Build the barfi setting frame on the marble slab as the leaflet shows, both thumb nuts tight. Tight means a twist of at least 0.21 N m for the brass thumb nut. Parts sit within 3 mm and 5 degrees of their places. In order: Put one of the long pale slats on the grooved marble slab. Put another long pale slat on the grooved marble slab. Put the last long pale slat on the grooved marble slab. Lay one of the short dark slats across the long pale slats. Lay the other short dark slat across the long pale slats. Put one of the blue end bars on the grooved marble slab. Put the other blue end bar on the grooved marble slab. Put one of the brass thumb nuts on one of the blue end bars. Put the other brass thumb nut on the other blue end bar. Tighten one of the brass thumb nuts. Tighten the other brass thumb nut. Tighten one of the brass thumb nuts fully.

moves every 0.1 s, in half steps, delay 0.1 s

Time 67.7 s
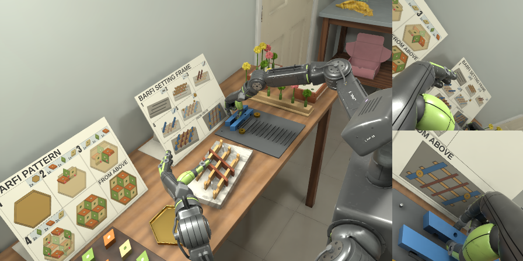C536 R527721584500600500419500558005t515533624i516562625m507543571r490540563l479540557e614654541 L483656441540489591591490459096t515512623i521394624m504394625r487393622l472396602e509724352

R500440498m500500497l500500498
R499420494m500500497r500500497l500500498
R498418486500496500500
R489434456500486500500m500500497r500501497l500501498
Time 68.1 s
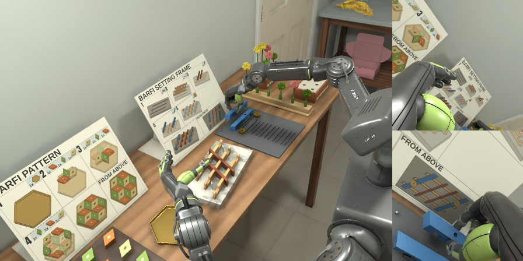C536 R527709584500600500418500558005t515533624i516562625m507544567r491540560l479540554e616649540 L483656441540489591591490459096t515512623i521394624m504394625r487393622l472396602e509724352

R480458426500476500500
R474480402500470500500m500500497l500501498
R473492394500468500500m500501498r499501499l500501498
R472496392500466500500
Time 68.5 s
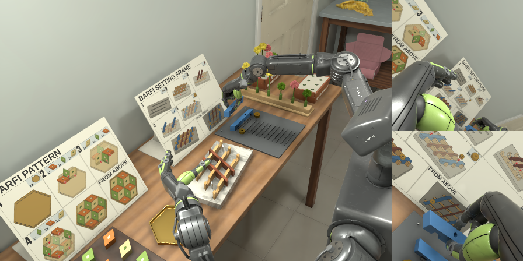C536 R522701567500600500409500542005t515533624i516562625m507544564r491541557l478541552e618646538 L483656441540489591591490459096t515512623i521394624m504394625r487393622l472396602e509724352

R473498394498466500500
R477498409498472500500r500501499
R482498426500476500500
R487496445500482500500
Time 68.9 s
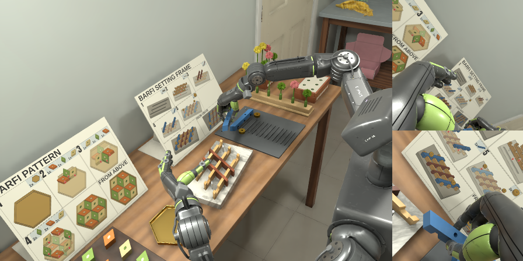C536 R517701547500600500402500521005t515533624i516562625m507545563r490542556l478542551e615644537 L483656441540489591591490459096t515512623i521394624m504394625r487393622l472396602e509724352

R489498456498486500500
R487498447498484500500
R483498432500480500500
R482498426500476500500
